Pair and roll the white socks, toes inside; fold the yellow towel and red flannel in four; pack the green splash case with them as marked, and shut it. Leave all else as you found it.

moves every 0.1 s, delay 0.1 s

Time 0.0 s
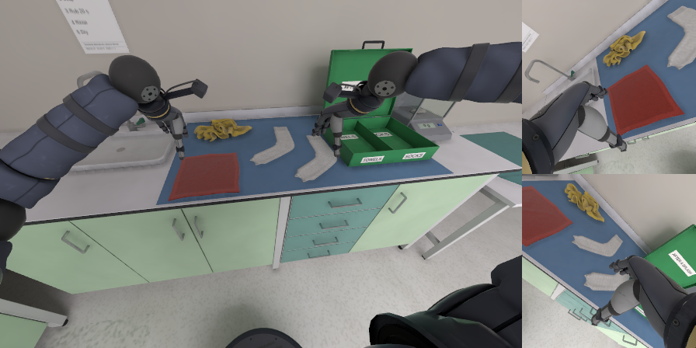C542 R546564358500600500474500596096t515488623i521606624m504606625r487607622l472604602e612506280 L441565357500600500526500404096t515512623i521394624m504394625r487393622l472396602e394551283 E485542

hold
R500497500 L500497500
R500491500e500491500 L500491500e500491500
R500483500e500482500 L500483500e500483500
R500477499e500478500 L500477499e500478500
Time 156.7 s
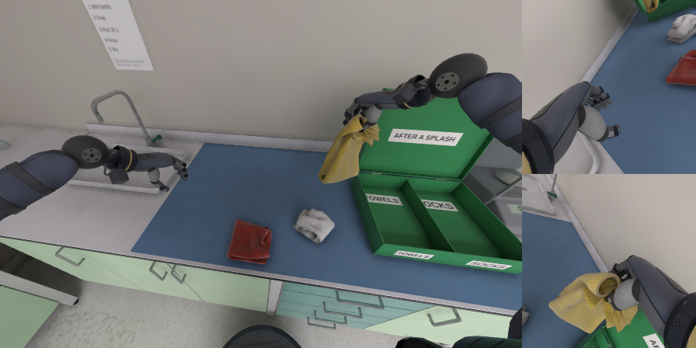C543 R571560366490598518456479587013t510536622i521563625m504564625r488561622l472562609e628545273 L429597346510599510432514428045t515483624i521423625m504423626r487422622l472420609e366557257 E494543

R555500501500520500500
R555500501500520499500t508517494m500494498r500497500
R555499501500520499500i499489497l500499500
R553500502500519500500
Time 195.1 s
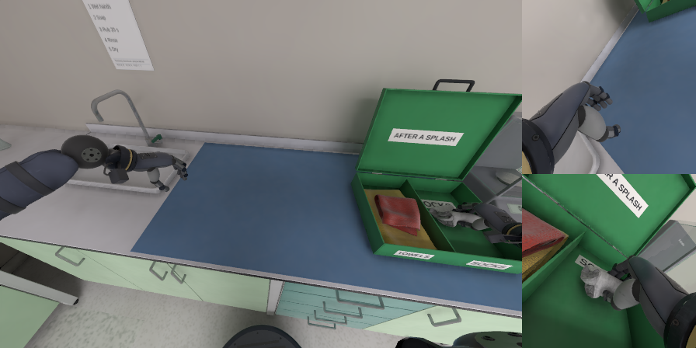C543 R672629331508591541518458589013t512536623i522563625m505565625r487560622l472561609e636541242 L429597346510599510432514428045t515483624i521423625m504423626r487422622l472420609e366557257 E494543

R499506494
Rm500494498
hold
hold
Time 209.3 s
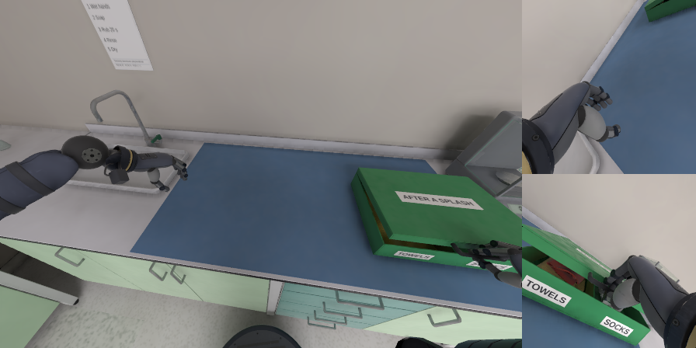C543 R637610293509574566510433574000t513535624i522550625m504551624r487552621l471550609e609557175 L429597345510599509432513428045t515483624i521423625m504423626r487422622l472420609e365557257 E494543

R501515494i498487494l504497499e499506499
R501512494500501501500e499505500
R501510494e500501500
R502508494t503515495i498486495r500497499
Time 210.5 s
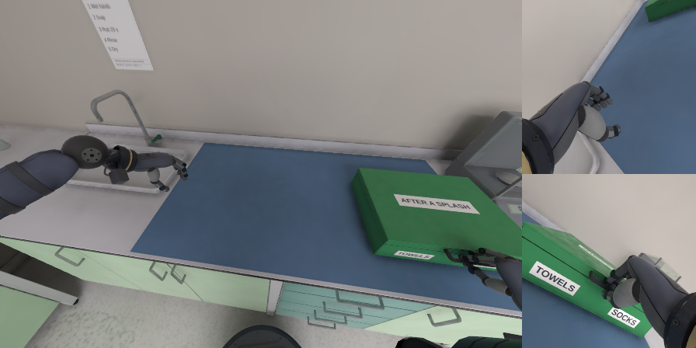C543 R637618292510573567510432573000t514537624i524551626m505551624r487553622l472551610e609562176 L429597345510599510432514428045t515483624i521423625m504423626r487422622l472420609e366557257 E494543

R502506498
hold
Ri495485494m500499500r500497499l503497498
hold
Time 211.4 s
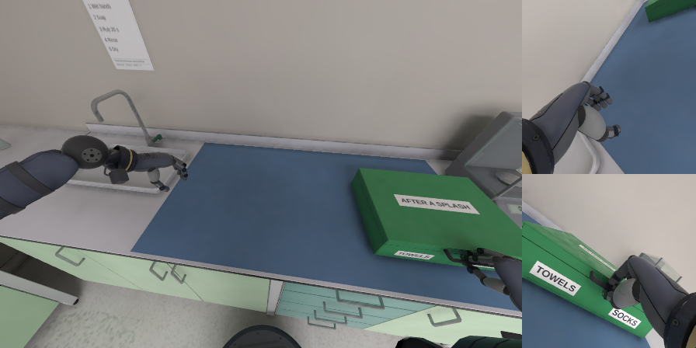C543 R637618293510573567510432573000t514537623i517550625m505549623r487551621l472551609e610563177 L429597345510599510432514428045t515483624i521423625m504423626r487422622l472420609e366557257 E494543

R502503496t500499500i499502500r500501500l499500500
R502502496t499497500i498502500m500503500r500503500l499501500
Rt500499500i499500500m500501500r500501500l499499499
R503501497t500499500i499501500m500502500r500501500l500500499
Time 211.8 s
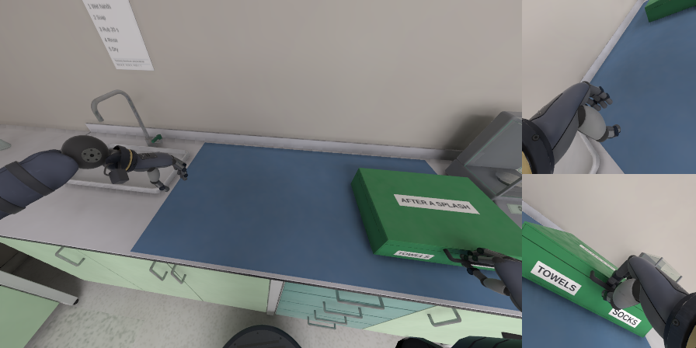C543 R637618293510574567510432573002t514536623i517553626m505552624r487554622l471553609e610562177 L429597345510599510432514428045t515483624i521423625m504423626r487422622l472420609e366557257 E494543

R503500496t500496500i498507500m500506500r500505500l501503500
R503499496t501491501i500515498m500508500r500511499l503511500
R503496496t501497501i501510497m500506501r501508499l502508500
R502491495498500500500t501494501i503511498m500510501r501509500l500511500
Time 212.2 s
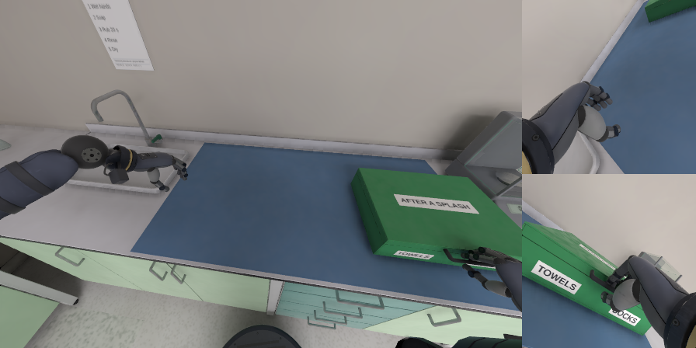C543 R637617292509574567511433573017t514529624i517562625m504560624r487563621l473562609e609561176 L429597346510599510432514428045t515483624i521423625m504423626r487422622l472420609e366557257 E494543

R500487493497500500500t501498500i502504500m500506501r500504500l500507500
R498482493495499501500t500496500i503504501m500507500r500505500l500507500
R495476494492499501500t500496500i502502500m500505500r500504500l500505500
R490468500489497501500t500495500i502504500m500505500r500504500l500505500
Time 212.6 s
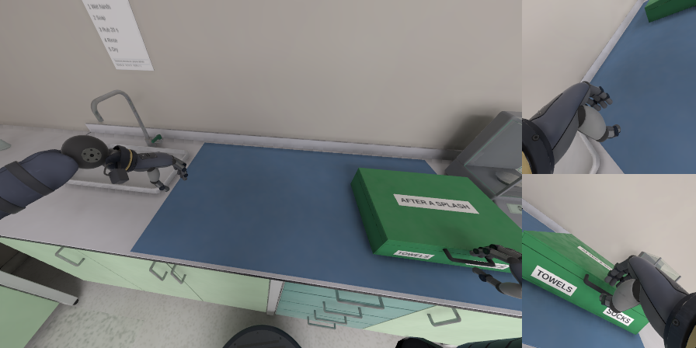C543 R636611289508578562511438578026t515527624i520568625m504567625r487568621l473570609e609553175 L429597346510599510432514428045t515483624i521423625m504423626r487422622l472420609e366557257 E494543

R486463505486496501500t500496500i501504500m500504500r500504500l500504500
R481460510484495501500t500496500i501504500m500504500r500504500l500504500
R478462513485494501500e496425534
R484477509491496501500e495459520
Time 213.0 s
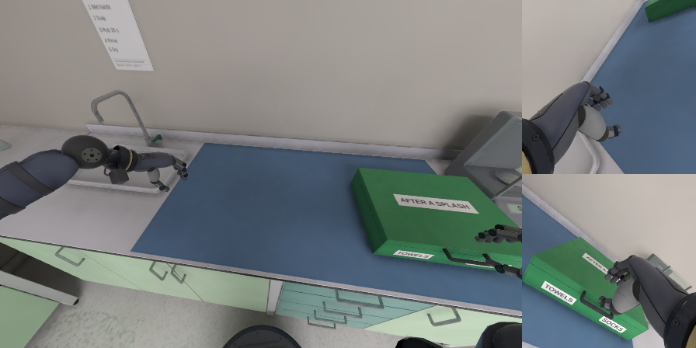C543 R628594291503591541505459591037t515521624i521573625m504573625r487574621l473576609e610515187 L429597346510599510432514428045t515483624i521423625m504423626r487422622l472420609e366557257 E494543

R494492503e498495502
R501499499e500510493
Re501512493
Re500510492
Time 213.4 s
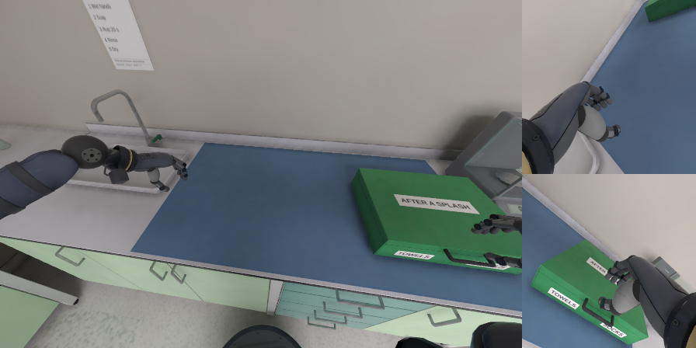C543 R626592292502592539504461592038t515521624i521573625m504574625r487574621l473576609e609516186 L429597346510599510432514428045t515483624i521423625m504423626r487422622l472420609e366557257 E494543

Re500509494
Re500508495
Re500507496
Re500508496
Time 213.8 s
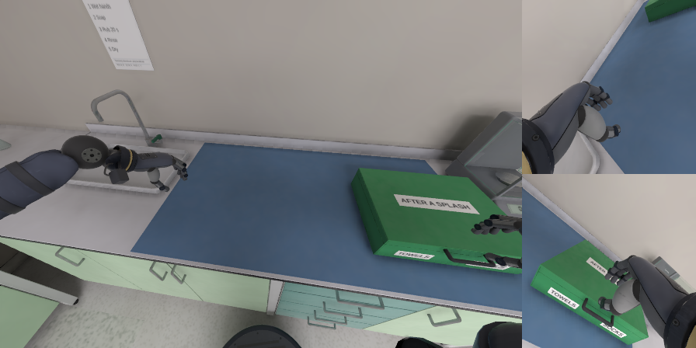C543 R626592292502592539504461592038t515521624i521573625m504574625r487574621l473576609e609519184 L429597345510599510432514428045t515483624i521423625m504423626r487422622l472420609e366557257 E494543

Re500508496
Re500508496
Re500508496
Re500508496
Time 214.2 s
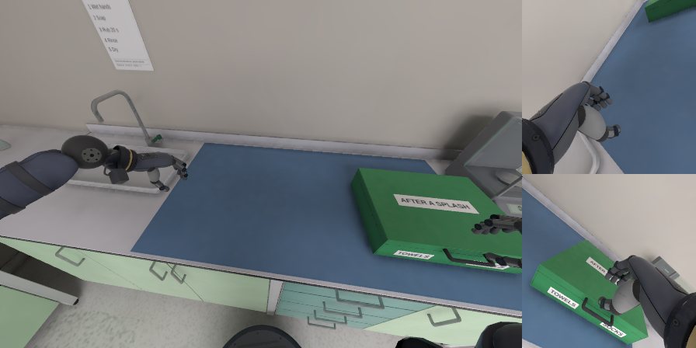C543 R626592292502592539504461592038t515521624i521573625m504574625r487574621l473576609e609522182 L429597346510599510432514428045t515483624i521423625m504423626r487422622l472420609e366557257 E494543

R495492503497499500500t500497500i500503500m500503500r500503500l500503500
R486480509493496500500e499471515
R479473514491494500500t500496500i500503500m500503500r500503500l500503500e499471517
R481476513492495500500e499479513
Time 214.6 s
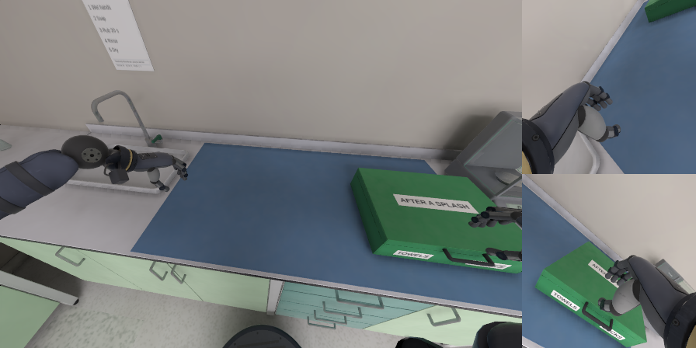C543 R622586294501594533500467594043t514518624i521576625m504576625r487577621l473579609e609517185 L429597346510599510432514428045t515483624i521423625m504423626r487422622l472420609e366557257 E494543

R487483508494497501500e499486509
R494491503e499494505
Re499499500
R501500500500500500500
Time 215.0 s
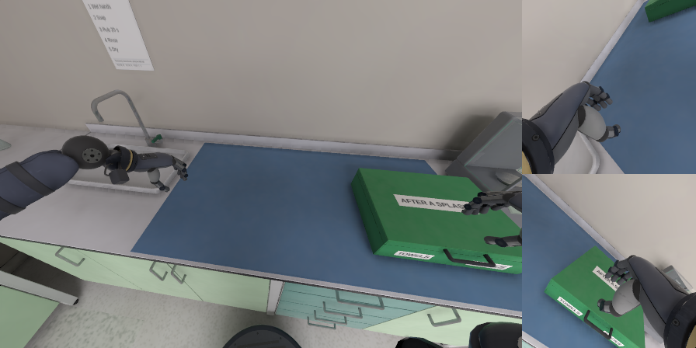C543 R618580297499597526497474597046t514516624i521577625m504577625r487577621l473579609e608510189 L429597345510599510432514428045t515483624i521423625m504423626r487422622l472420609e366557257 E494543

hold
hold
hold
hold
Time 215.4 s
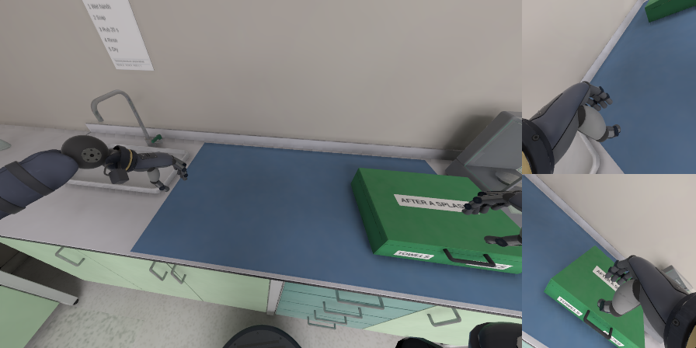C543 R618580297499597526497474597046t514516624i521577625m504577625r487577621l473579609e608510189 L429597345510599510432514428045t515483624i521423625m504423626r487422622l472420609e366557257 E494543

hold
hold
hold
hold
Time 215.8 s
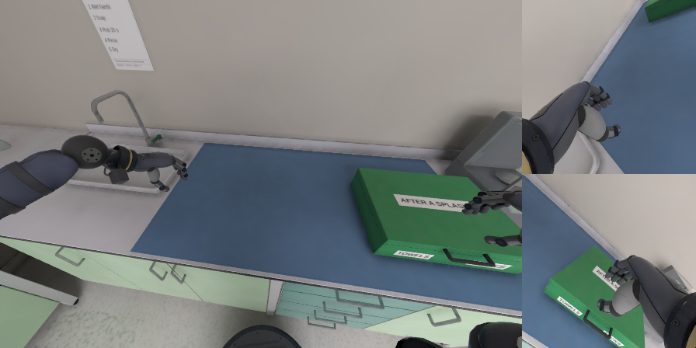C543 R618580297499597526497474597046t514516624i521577625m504577625r487577621l473579609e608510189 L429597346510599510432514428045t515483624i521423625m504423626r487422622l472420609e366557257 E494543

hold
hold
hold
hold
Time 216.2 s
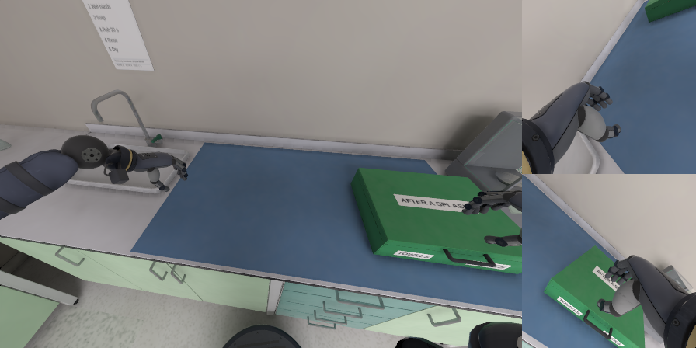C543 R618580297499597526497474597046t514516624i521577625m504577625r487577621l473579609e608510189 L429597346510599510432514428045t515483624i521423625m504423626r487422622l472420609e366557257 E494543

done
